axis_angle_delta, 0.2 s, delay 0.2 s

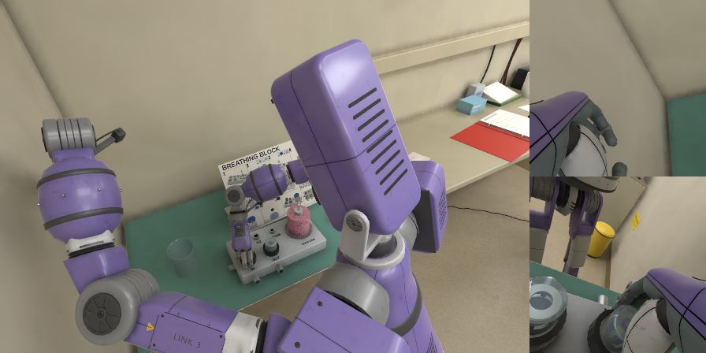R 414 -105 74, 1 0 -100, -65 76 -1, 54, tips 15 14 125, 24 84 125, 6 83 125, -10 40 66. L 599 176 485, 0 0 -100, -100 1 0, 12, tips 17 -28 106, 17 -66 108, 6 -43 74, -10 -41 66. Base. Camera -41 357 910, 48 -63 -61, -82 -56 -7

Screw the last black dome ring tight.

right position: 0.0 -0.2 -0.1; rotation: -0.01 0.01 -1.00 43.0; gripper: 3.6; thumb: 0.2 2.7 -0.6; index: -0.1 -1.4 -0.1; middle: -0.1 -1.5 -0.3; ring: 0.0 0.0 -0.2
left position: 0.0 0.0 0.0; rotation: -0.03 -0.99 -0.16 0.1; thumb: 0.0 0.1 0.0; index: 0.0 0.1 0.0; middle: 0.0 0.0 0.0; ring: 0.0 0.0 -0.1
base: 0.0 0.0 0.0
